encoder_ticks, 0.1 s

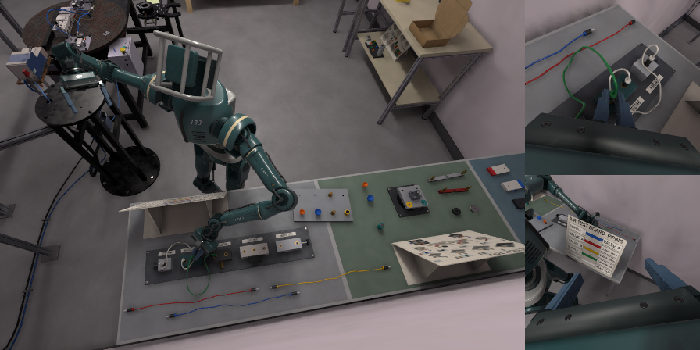R joints 62 79 -8 116 -49 87 -35, 331 -261 1361, 35 74 -58, 93 -19 32, 110. L joints 74 73 -105 116 23 -38 70, 495 306 943, 70 -11 -70, -16 -99 0, 12. Torso joints 480. Base. Camera 527 656 2099, -40 -27 -88, -59 81 3
2757,2944,1958,3364,1492,3043,1645,110,2886,2874,857,3370,2314,1620,2849,12,480,0,0,2048

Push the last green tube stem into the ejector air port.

2757,2944,1958,3364,1492,3043,1645,110,2882,2864,860,3366,2310,1614,2856,0,480,0,0,2048
